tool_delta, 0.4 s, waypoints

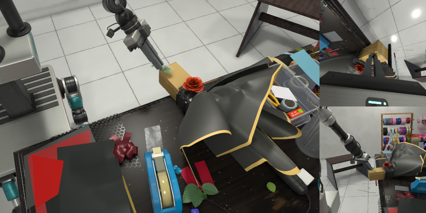R -4 695 717, 54 81 -23, 26 10 96, 7. Camera 810, 0 80 60, 100 0 0

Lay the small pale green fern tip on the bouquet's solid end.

R500516508499500500501
